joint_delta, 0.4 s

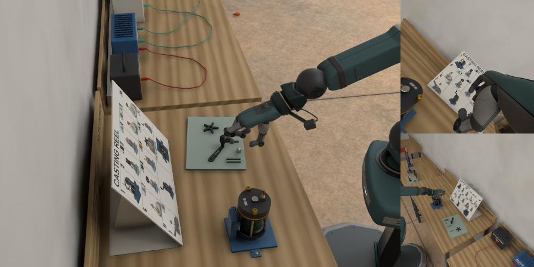R joints -24 -4 117 12 1, 533 232 218, 29 14 -95, 87 39 32, 27, tips 17 18 107, 16 77 108, 7 44 74. Torso joints 476. Base. Camera 457 1038 969, 17 -73 -66, -97 -22 0

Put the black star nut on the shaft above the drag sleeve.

R604494580322496491t500505499i500493499m499500500 B500500500
